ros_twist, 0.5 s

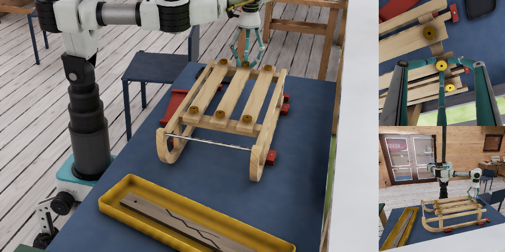R 627 115 190, 0 0 -100, 80 60 0, 37, tips 0 -25 199, 21 13 199, -22 12 199. Base. Camera 795 -1445 907, -20 82 -54, 97 24 1

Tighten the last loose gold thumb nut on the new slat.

twist: {linear: {x: 0.000, y: -0.001, z: 0.000}, angular: {x: -0.01, y: 0.00, z: -0.29}}
gripper: {position: 0.012}
thumb: {thumb_x: 0.000, thumb_y: 0.009, thumb_z: 0.001}
index: {index_x: -0.007, index_y: -0.003, index_z: 0.000}
middle: {middle_x: 0.011, middle_y: -0.005, middle_z: 0.000}
cmd_vel: {linear: {x: 0.000, y: 0.000}, angular: {z: 0.000}}
